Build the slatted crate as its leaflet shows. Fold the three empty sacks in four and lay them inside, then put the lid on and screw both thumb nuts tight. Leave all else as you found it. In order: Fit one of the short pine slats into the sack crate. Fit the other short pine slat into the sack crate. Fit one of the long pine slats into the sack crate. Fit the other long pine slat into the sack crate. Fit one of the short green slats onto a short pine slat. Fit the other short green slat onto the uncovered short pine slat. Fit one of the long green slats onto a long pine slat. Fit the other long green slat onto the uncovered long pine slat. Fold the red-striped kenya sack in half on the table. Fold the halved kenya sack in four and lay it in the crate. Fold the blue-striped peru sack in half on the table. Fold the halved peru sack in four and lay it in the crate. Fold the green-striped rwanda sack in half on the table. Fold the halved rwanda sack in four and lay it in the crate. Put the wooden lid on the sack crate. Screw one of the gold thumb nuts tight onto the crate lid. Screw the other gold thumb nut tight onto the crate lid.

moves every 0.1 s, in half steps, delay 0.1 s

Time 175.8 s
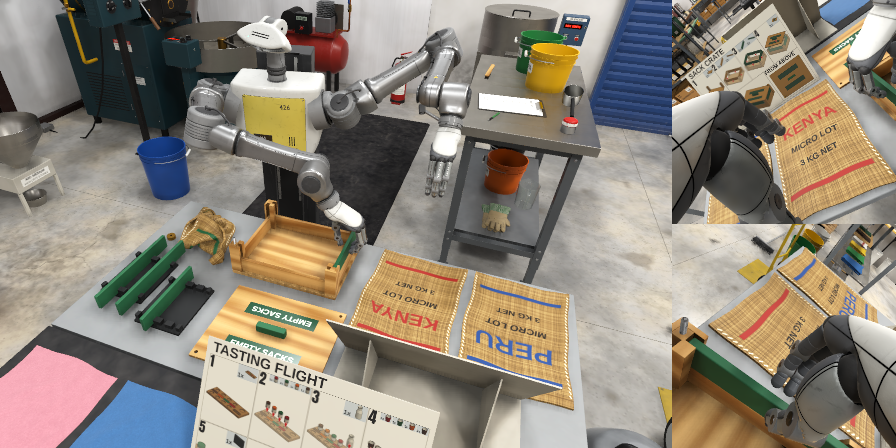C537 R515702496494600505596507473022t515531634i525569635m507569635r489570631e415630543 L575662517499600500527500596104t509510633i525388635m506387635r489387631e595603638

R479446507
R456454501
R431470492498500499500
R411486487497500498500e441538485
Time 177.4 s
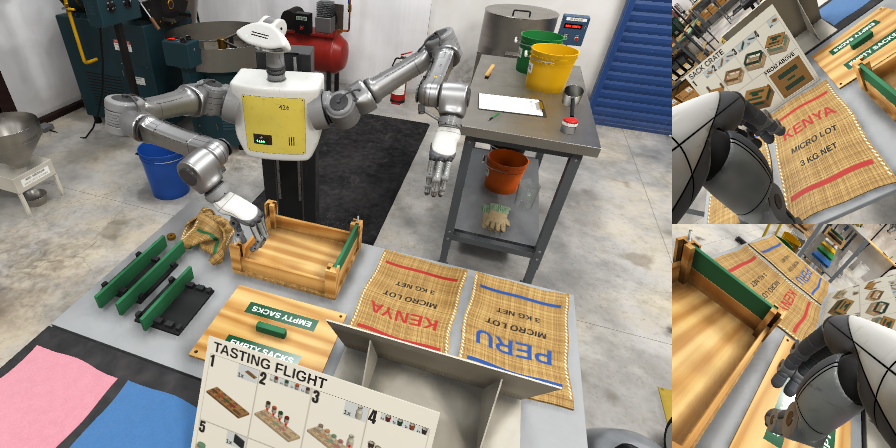C537 R447686476500600500595500469022t515531634i525569635m507569635r489570631e359626550 L574662517499600500527500596104t509510633i525388635m506387635r489387631e594603638

R422524500500492503500
R423522501e509558485
R426524501499490502500e519554479
R432522503499488502500e527556475
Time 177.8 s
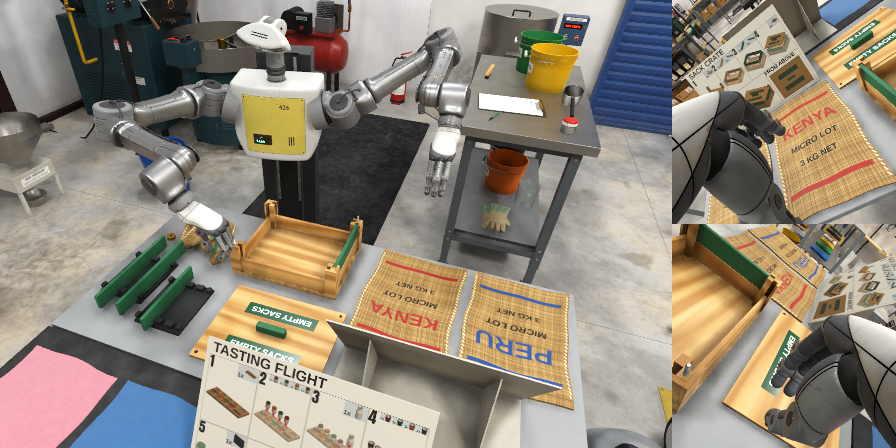C537 R426690471500600501595500469022t515531634i525569635m507569635r489570631e349632554 L574662517499600500527500596104t509510633i525388635m506387635r489387631e595602638

R435524505e532554474
R445528508499486504500
R461538508
R483552512500484503500
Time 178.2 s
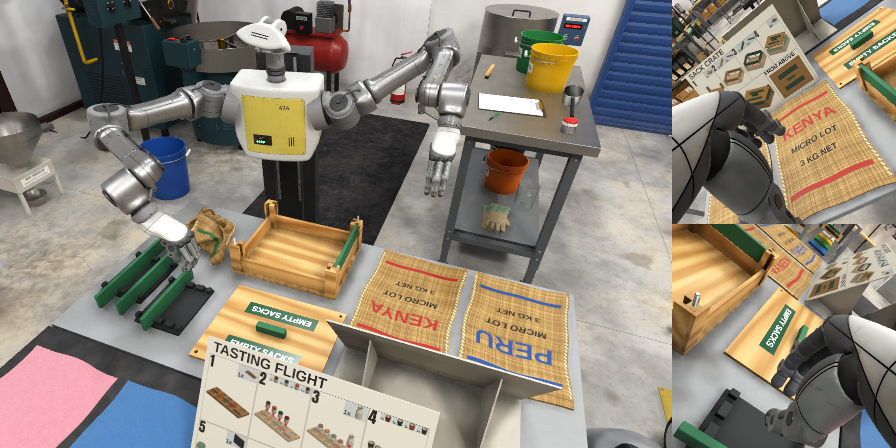C537 R405695465501600500595499470022t515531634i525569635m507569635r489570631e343636557 L574662517499600500527500596104t509510633i525388635m506387635r489387631e594603638

R507558518499482502500
R527556524
R545548530498482503500
R556540536
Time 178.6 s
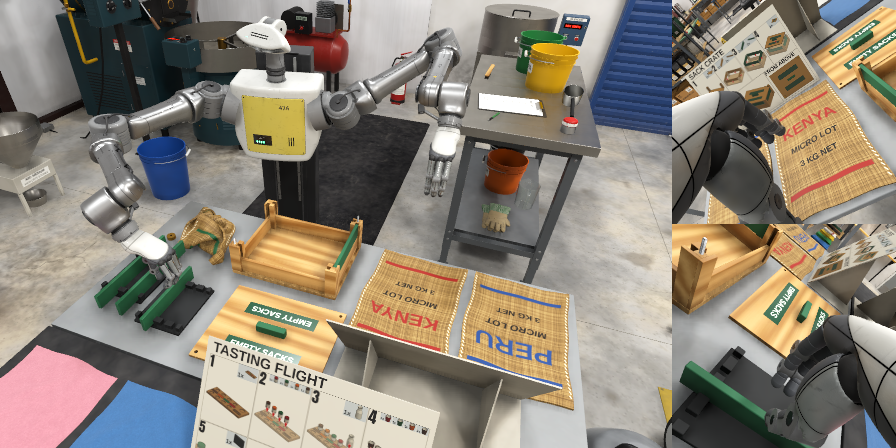C537 R394706460501600500596499470022t515531634i525569635m507569635r489570631e343644556 L574662517499600500527500596104t509510633i525388635m506387635r489387631e595603638

R561532539
R559526541
R561520539
R562514541498480499500e577538456
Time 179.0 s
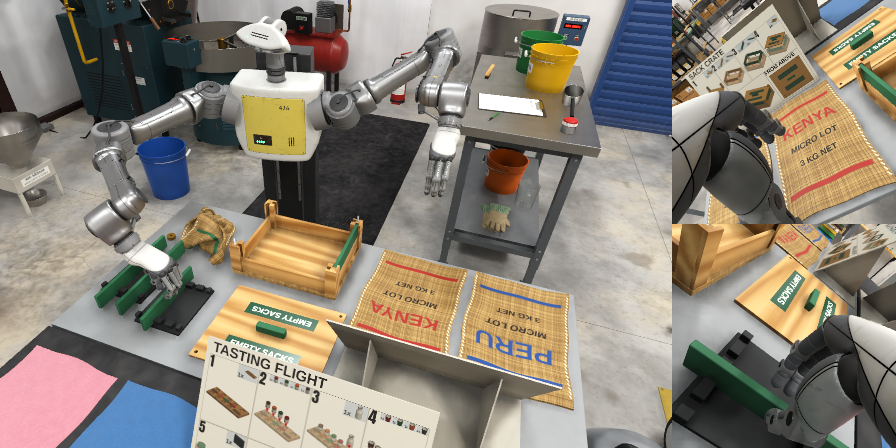C537 R394715460500600500595500470022t515531634i525569635m507569635r489570631e344649555 L574662517499600500527500596104t509510633i525388635m506387635r489387631e594603638

R562508541e576532458
R564504542
hold
hold
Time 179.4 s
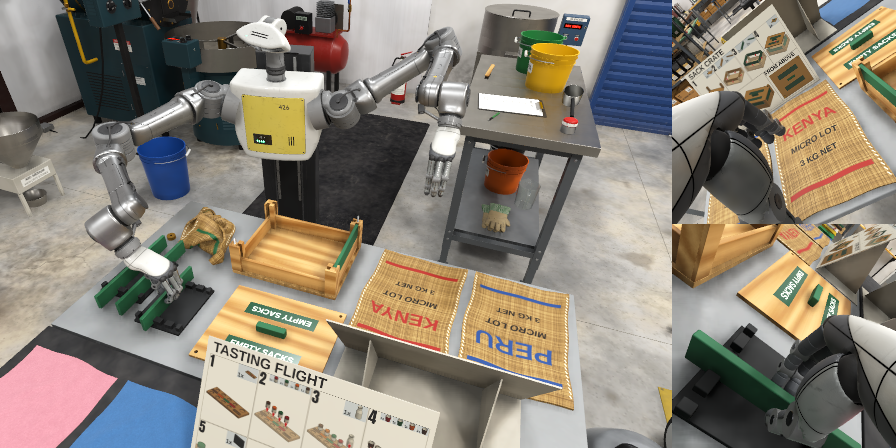C537 R394718460501600500595499470022t515531634i525569635m507569635r489570631e344650555 L574662517499600500527500596104t509510633i525388635m506387635r489387631e594602638

hold
Rt500503501i500498501m500496500r500496500
Rt501504501i500496501m500495500r500495500
Rt501504500i500495500m500494500r500494500
Rt501506500i500493500m500494500r500494500
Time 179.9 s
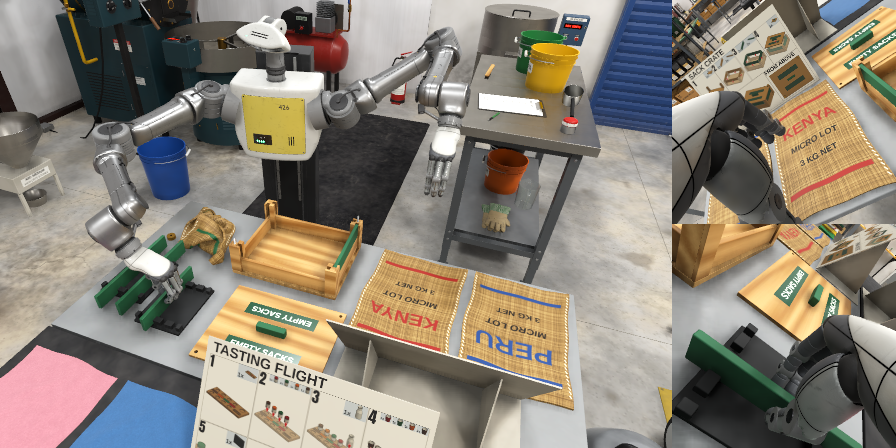C537 R394718460501600500595499470017t516533635i525568636m507566636r489567632e344650555 L574662517499600500527500596104t509510633i525388635m506387635r489387631e594602638

Rt501505500i500493500m500494500r500494500
Rt501504500i500494500m500494500r500494500
Rt500504499i500496499m500498499r500494500
Rt501513496i499493497m500497498
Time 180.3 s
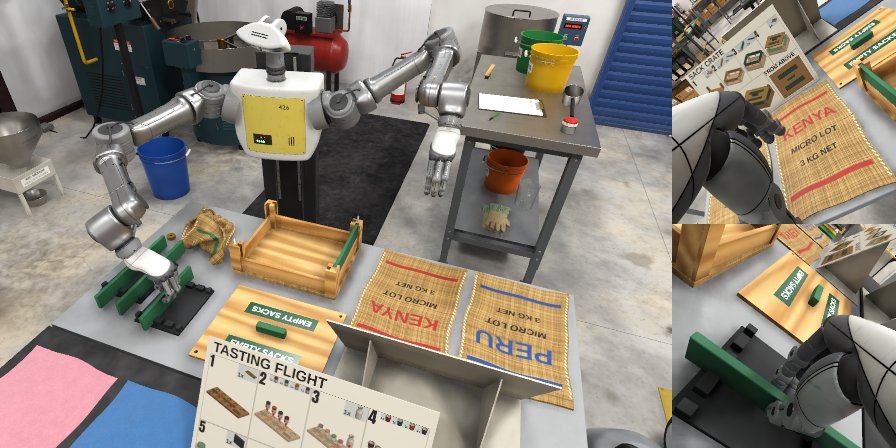C537 R394718460501600500595499470007t516537635i525561637m507560636r489560632e344650555 L574662517499600500527500596104t509510633i525388635m506387635r489387631e594602638

Rt502522491i498490495m499496496r500496498
Rt503525490i498488495m499494497r500495498
Rt503524490i498487495m499493497
Rt502523491r500495498
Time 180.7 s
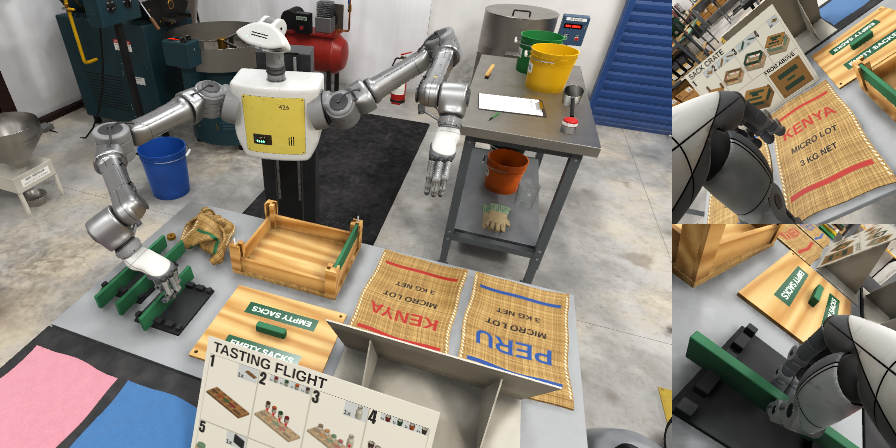C537 R394718460501600500595499470005t517539634i525560635m506560635r489558632e344650555 L574662517499600500527500596104t509510633i525388635m506387635r489387631e594602638

Rt502523491
Rt502523491r500494498
Rt502524491r500495498
Rt502523491
Rt502523491
R564494542t502524491
Rt502524491
Rt502523491
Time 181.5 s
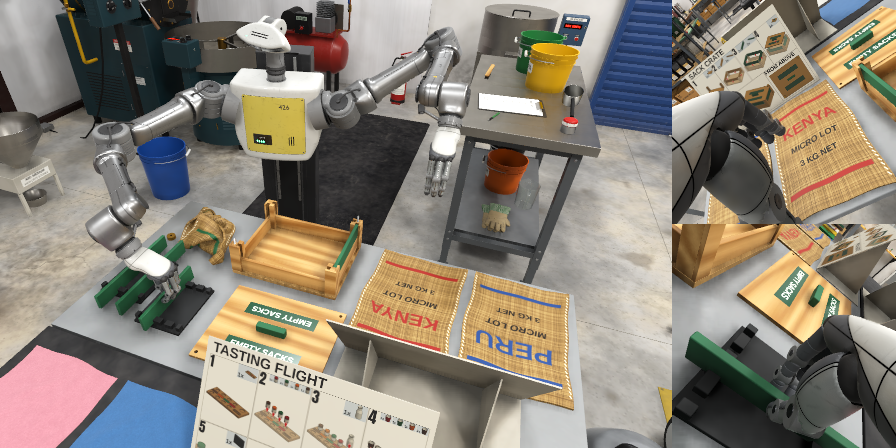C537 R394718460501600500595499470005t517539634i526560636m506560635r488558632e344650555 L574662517499600500527500596104t509510633i525388635m506387635r489387631e594602638

Rt502524491m500494498
Rt502524491r501494497
Rt502524491
R564492542t502524491m500494497
R564490542t502524491r500495498
R564484542t502524491
R564480542t502524491
